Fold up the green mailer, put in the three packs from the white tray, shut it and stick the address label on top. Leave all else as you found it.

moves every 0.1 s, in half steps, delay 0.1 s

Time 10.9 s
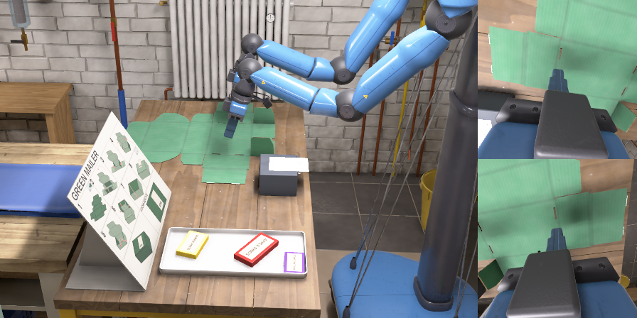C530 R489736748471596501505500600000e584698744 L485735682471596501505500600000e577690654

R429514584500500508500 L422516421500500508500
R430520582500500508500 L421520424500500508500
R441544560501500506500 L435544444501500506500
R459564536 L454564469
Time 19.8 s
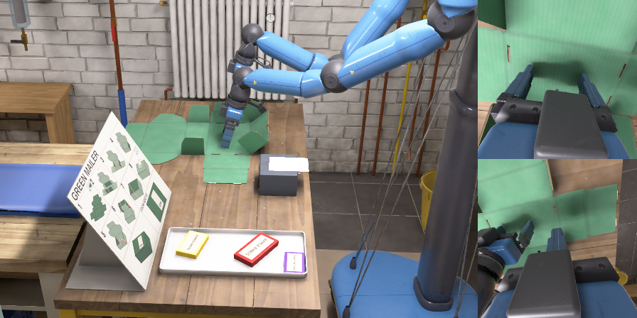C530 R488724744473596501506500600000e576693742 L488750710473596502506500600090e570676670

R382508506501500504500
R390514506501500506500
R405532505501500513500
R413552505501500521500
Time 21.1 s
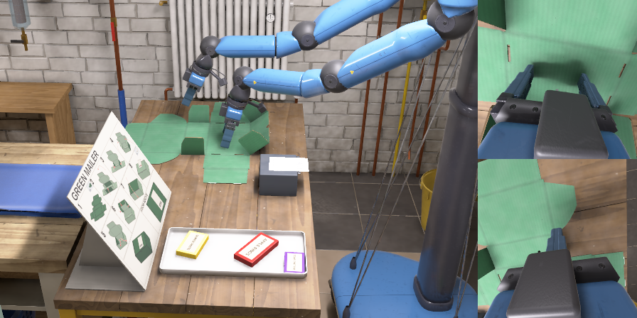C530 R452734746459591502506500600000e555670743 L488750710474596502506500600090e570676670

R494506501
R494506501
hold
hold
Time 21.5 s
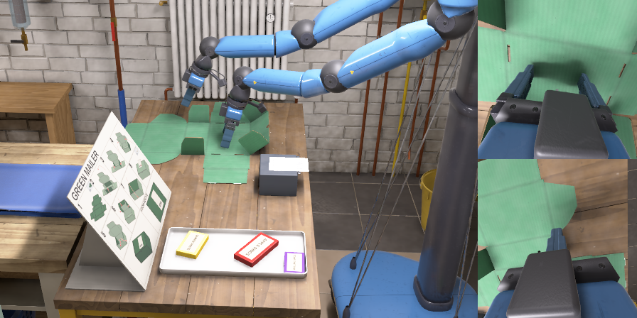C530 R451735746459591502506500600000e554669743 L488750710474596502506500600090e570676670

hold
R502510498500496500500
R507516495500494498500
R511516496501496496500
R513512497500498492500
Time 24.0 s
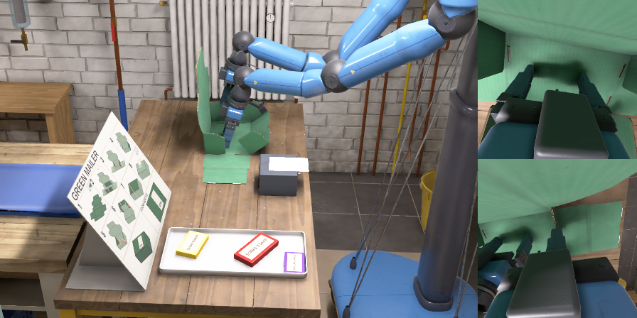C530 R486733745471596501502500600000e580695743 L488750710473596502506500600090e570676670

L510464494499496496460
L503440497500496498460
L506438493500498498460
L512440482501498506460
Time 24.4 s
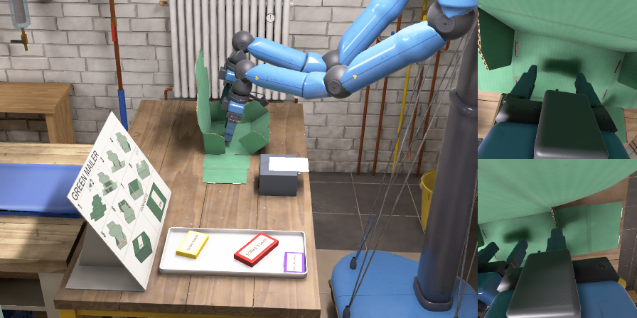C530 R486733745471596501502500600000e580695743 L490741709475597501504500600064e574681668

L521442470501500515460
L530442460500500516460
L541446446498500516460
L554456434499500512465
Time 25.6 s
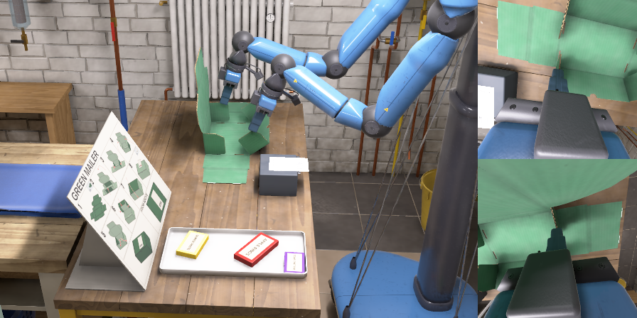C530 R486733745471596501502500600000e580695743 L509728685463593501504500600000e596701651

L447510500499500487500
L447516500500500482500
L451524501501500480500
L454528502499500479500
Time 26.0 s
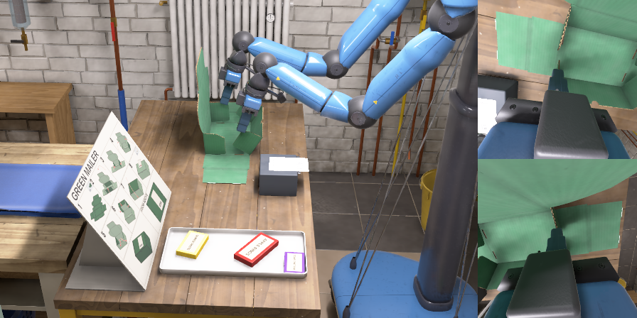C530 R486733745471596501502500600000e580695743 L498729685473596501504500600000e582693655

L459532501499502477500
R498516502499502496536 L465534500499502477500
R508500502500502490500 L482524500499500485500
R516484502500502484500 L494514501
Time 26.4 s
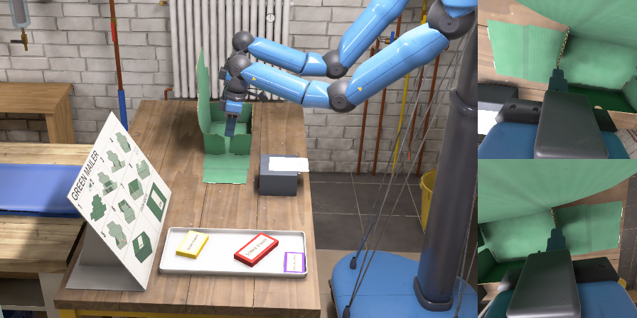C530 R486733745473596501503500600000e579695743 L490734685489599501504500600000e570682657

R516484500
R515496497499502496500
R513506497
R511512498
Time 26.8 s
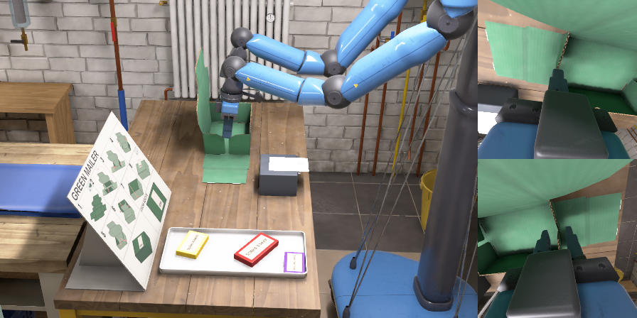C530 R490731745479598500504500600036e579695742 L490734685489599501504500600000e570682657

R506534499
R500554498
R498562498
R500558498500500500464
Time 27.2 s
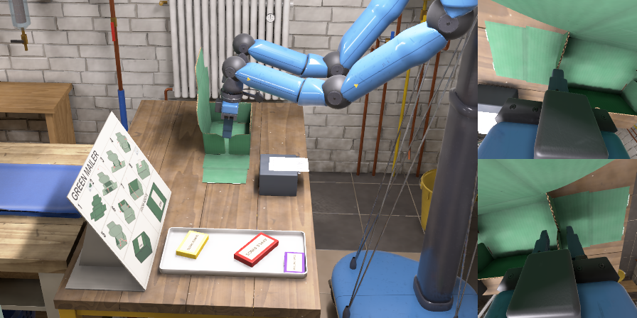C530 R491739744479598500504500600036e582697742 L490734685489599501504500600000e570682657

R500536498
R498514498
hold
R499502496
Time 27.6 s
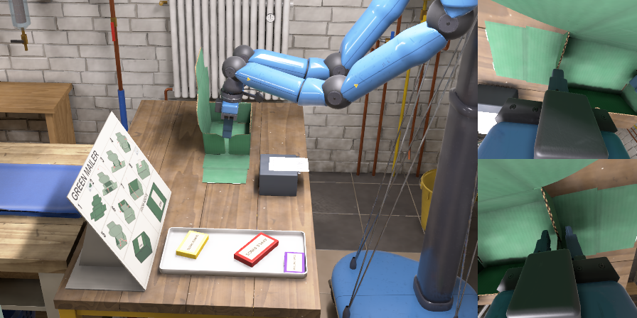C530 R491746744479598500504500600018e582697742 L490734685489599501504500600000e570682657

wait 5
R500500500
hold
hold
L501472480508500508500
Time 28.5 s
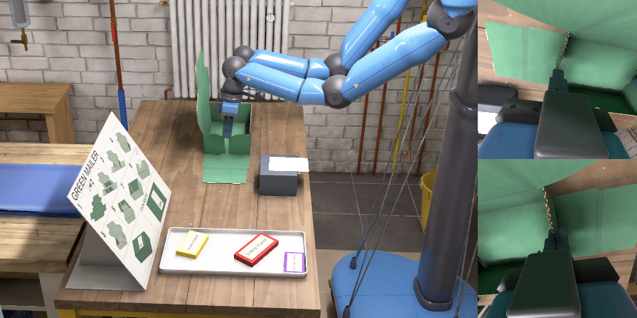C530 R491746743479598501504500600007e583697742 L490734685489599501504500600000e570682657

L500438455517498516500
L500438430527496525500
R502500498 L500458412536496529500
L500476402538498523500
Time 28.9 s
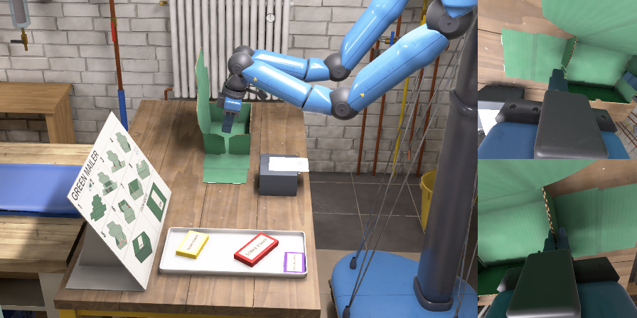C530 R491746744479598500504500600007e583697742 L489724674475596516503485599000e579693644

L499490399536498512500
R500500502494500501500 L497504399534498504500
R499500504485500501500 L496514401533500501500
R499500504482500500500 L497536413531500499500
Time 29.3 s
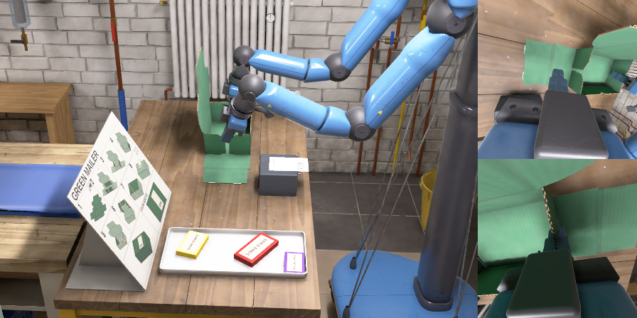C530 R491746744479598497504504600007e583698743 L489723652468586540504458591000e584697630

R501500504482500500500 L497560432533500499500
R501500504484500500500 L499578467541500499500
R499500504484500500500 L500582500548500499500
R500500502492500500500 L500554525542500497500
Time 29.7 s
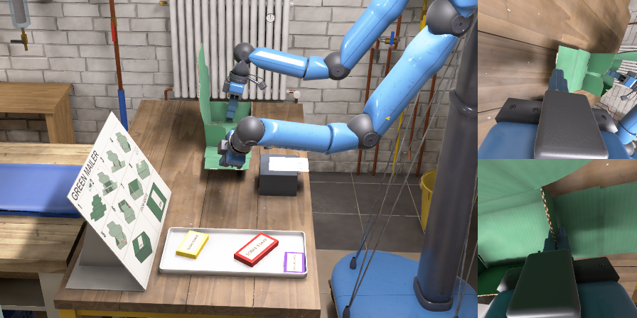C530 R491746744479597485504516599007e583697746 L488737640469570564503434575000e584696621

R500500500504500501500 L503516542534502495500
R500500498512500501500 L503498548530504497500
R501502496518500500500 L504496546527502498540
R499502494521500499500 L503494542518498500540
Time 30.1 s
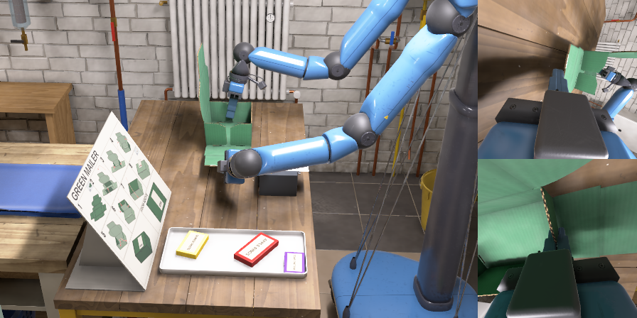C530 R491746744479597489504512599007e583697744 L489741649472552581502416555000e581694621

R499502494519500498500 L501490539506496501540
R501502496512498501500 L502484537500496502540
L502474537500498502540
L503468548500500500540
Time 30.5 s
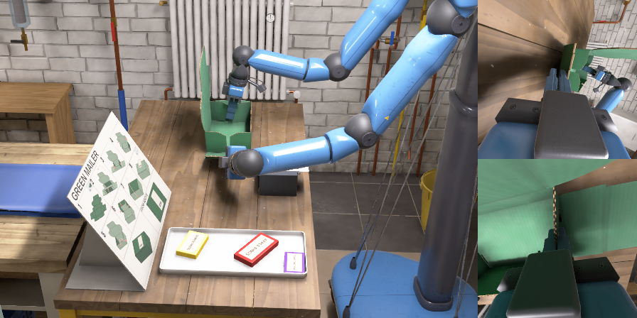C530 R491746744480598500503500600008e583697742 L489738656469547582502414550021e585697624

L502468554498500502531
L502476562496502501500
L504488571494502499500
L503498577492500500500
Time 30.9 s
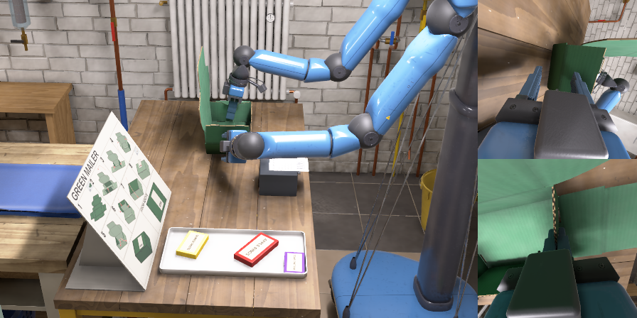C530 R491746744479598500503501600007e583698742 L489732669470549582502415552060e587699630

L503504579487500501500
L504506581479500501500
L504508579471500502500
L505510559454500502500
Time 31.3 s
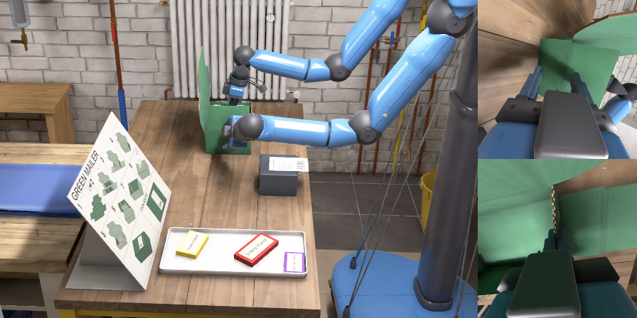C530 R491746744479598500504500600008e583698742 L490733686469559574503422563059e588699638

L503514533436500502500
L504526519428500502500
L504546517426502499500
R490502498502504502500 L505560515431502498500
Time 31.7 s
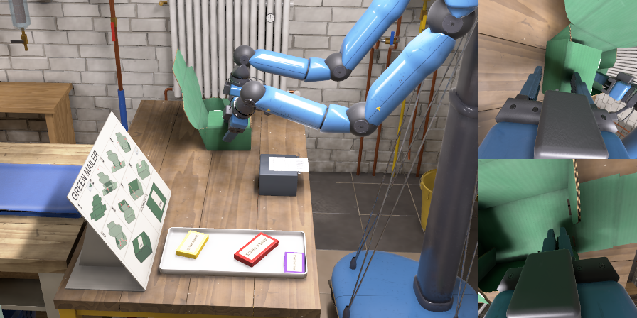C530 R492746743480598499502501600011e583697742 L490732691465584541504458591059e584696648

L505580515437500498460
R489508504500500498500 L489510504502500499500 B500500500
L487514503518500494500
R489508502502502500500
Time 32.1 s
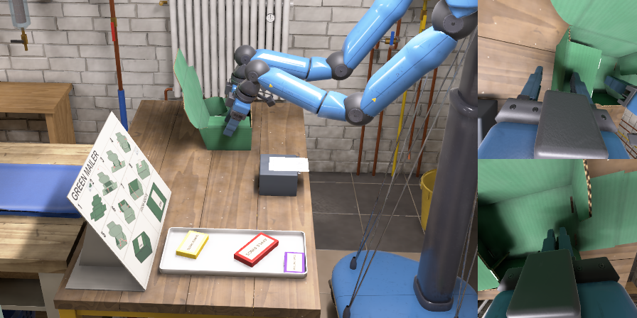C530 R493746744482598498501502600010e582697743 L490730691463589528504472596060e584695650

L498512500494500499503
hold
R500504498 L504520493494500499500
hold
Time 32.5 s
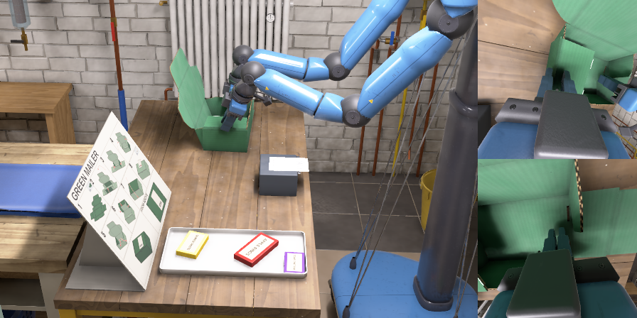C530 R492747744481598498502503600007e582697743 L488729693462589526504473596020e583694651

hold
hold
hold
L501510504497502497475
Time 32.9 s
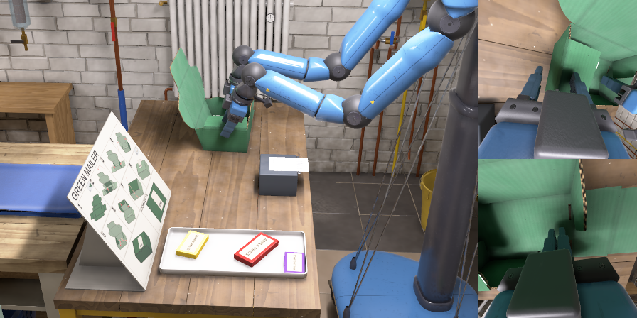C530 R492747743482598498501503600008e582697742 L488730691462589525504474597056e583695651

L497494503487502495500
R496504501502502500516 L495478505477504493500
L493464504471506493500
L493456503471506493500
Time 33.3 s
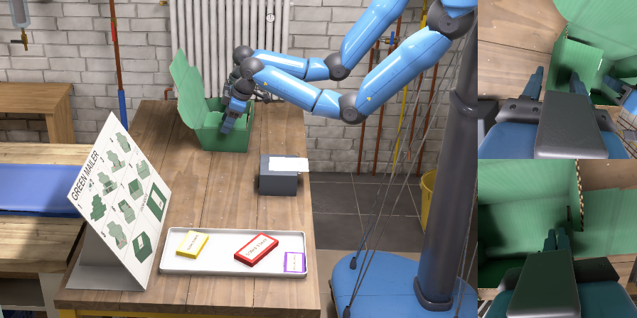C530 R492747744481598497502503600007e582697743 L488727693466593515506486599039e579690656

L494446507477504493500
L498440510481502492500
L501438515488502489500
R502492500 L502442519496500489500
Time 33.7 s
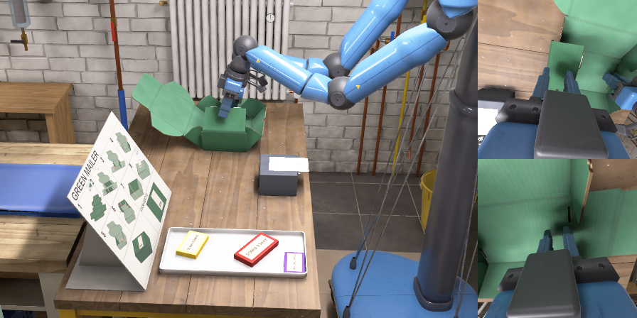C530 R492747744481598499502502600024e582697742 L487715694472596501509502600032e571681662

R500454500 L501464513
R500416500
R500402500
R500410498
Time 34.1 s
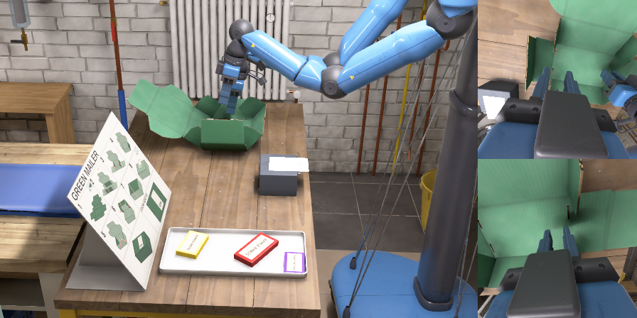C530 R492735744481598499502502600024e580696742 L487708697476597500508502600032e569678664

R500440500
R500474500
hold
R500498500
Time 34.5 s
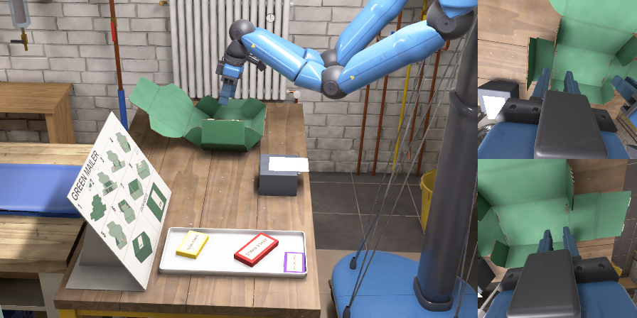C530 R492724743481598499502502600024e578694742 L487708697476597500508502600032e569678664

hold
hold
hold
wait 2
R501498502
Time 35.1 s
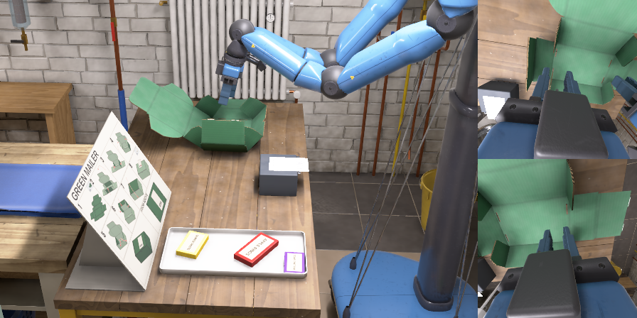C530 R492724743481598499502502600024e578694742 L487708697476597500508502600032e569678664

hold
R502500500
hold
hold
R500498500500500500476 L500528535500502498540
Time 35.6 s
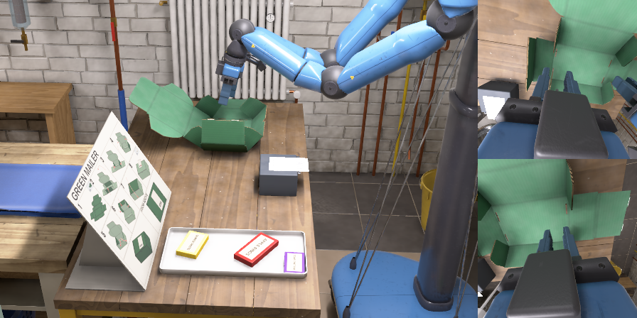C530 R492724744481598499502502600024e578694742 L487708697476597500508502600032e569678664

R495500503500500502500 L500556570502502499540
R466502525503504507500 L502566581502500500540
R434502544504508511500 L503570577501500502540
R420502545503508513500 L501582556503500505537
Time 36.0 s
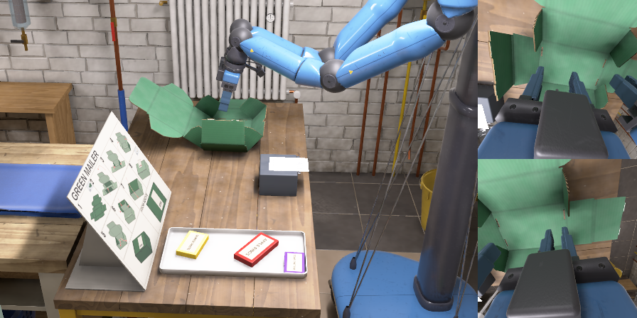C530 R484724749477597501505500600004e574691744 L487722712476597501509501600067e569674671

R415504538502508511500 L501594533503500507500
R412506525 L502600519502500509500
R417506512 L501594513502500511500
R450504503 L503570507502502511500
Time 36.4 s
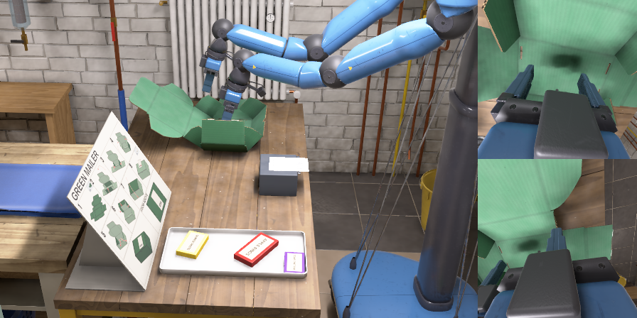C530 R466726755473596502509500600000e561678747 L487744718471596502509501600089e570673674

R484500500 L501542502502502509500
L502526500502500509500
L502516500
L502514499501500506500
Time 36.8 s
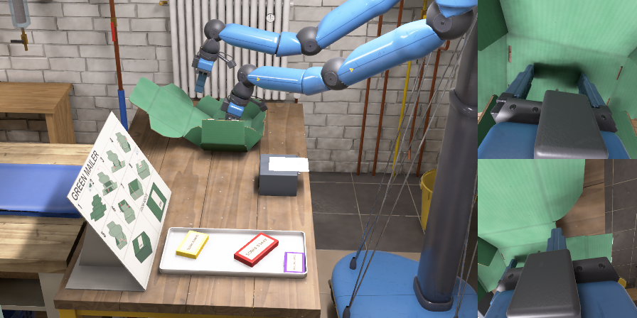C530 R464726755473596502509500600000e559676747 L487750718465594503510500600089e572675673

L502518499500500508500
hold
hold
R496504501500500500500 L502520499
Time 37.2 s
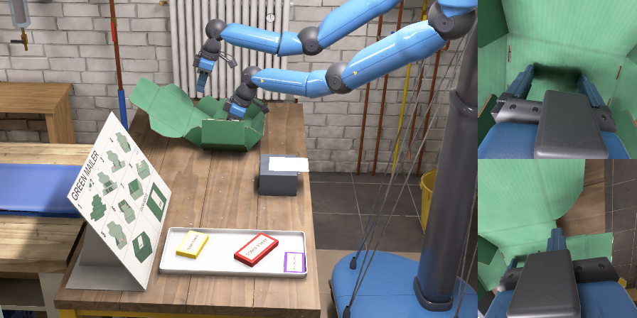C530 R464725755472596502509500600000e559676747 L487750718461592504510500600089e574678673

hold
R498502501
hold
R498510501
R502524500
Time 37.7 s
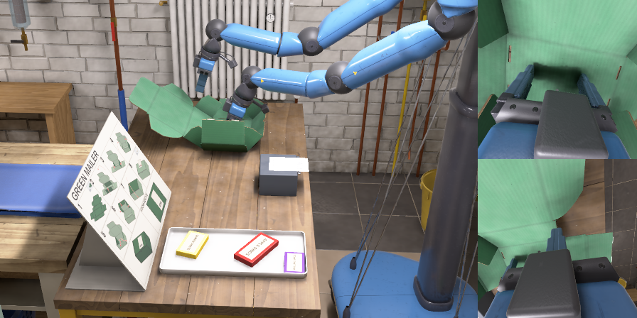C530 R464726755472596503509500600000e559677747 L487750718461592504510500600089e574678673

R506530499
R506524499500498500500
R519512498
R544504496
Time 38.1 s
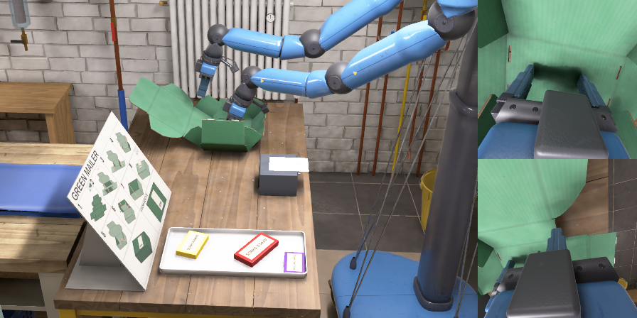C530 R466730754471596502508500600000e562680747 L487750718461592504510500600089e574678673

R559506495
R556512497
R548518499
R544522498
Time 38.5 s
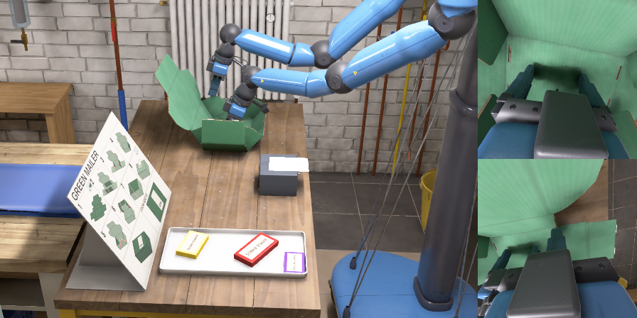C530 R478729753471596502508500600000e573691746 L487750718461592504510500600089e574678673

R539524499
R533522497
R525520500
R515516499
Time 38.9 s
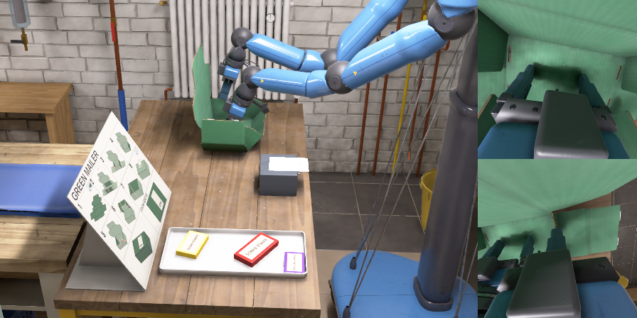C530 R487732752471596502508500600000e581696745 L487750718461592504510500600089e574678673

R506512501
hold
R500508502
hold
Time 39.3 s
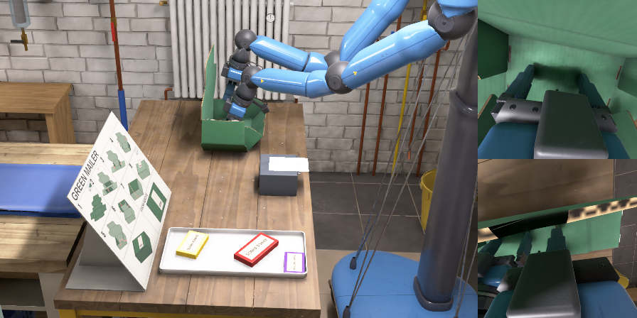C530 R488733752471596502508500600000e582697745 L487750718461592504510500600089e574678673

hold
L505492497498500489460
L508466494498500481460
L503442495499500479460
L506438493498500481500
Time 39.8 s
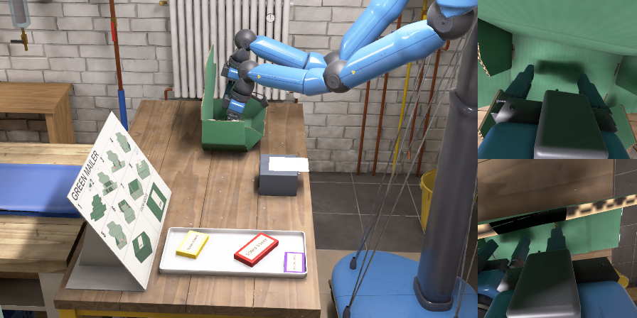C530 R488733753472596502508500600000e582697745 L489743717471596503510500600082e572676673

L509442486499500494460
L516450475501500506460
L520454468499500512460
L524450460501500515460
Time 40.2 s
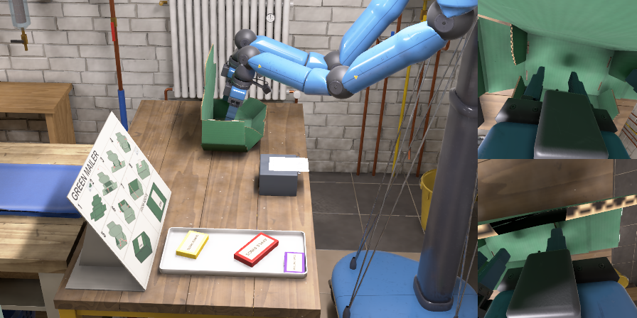C530 R488733753472596502508500600000e582697745 L492731712469595503510500600046e577683668

L533444446500500516460
L541458429499500512469
L546490416500500502500
L535514430499500496500
